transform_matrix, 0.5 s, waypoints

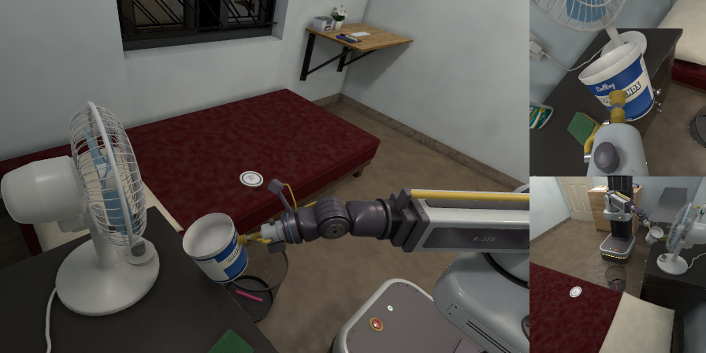R 472 514 465, 58 70 -42, 68 -70 -22, 0. Camera 168 816 975, 52 -59 -62, -67 -73 14
matrix: 0.447 0.684 0.577 0.472 0.163 -0.696 0.699 0.514 0.880 -0.218 -0.423 0.465; gripper: 0.000

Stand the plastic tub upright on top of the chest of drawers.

matrix: 0.240 0.784 0.573 0.458 -0.070 -0.574 0.816 0.575 0.968 -0.236 -0.082 0.431
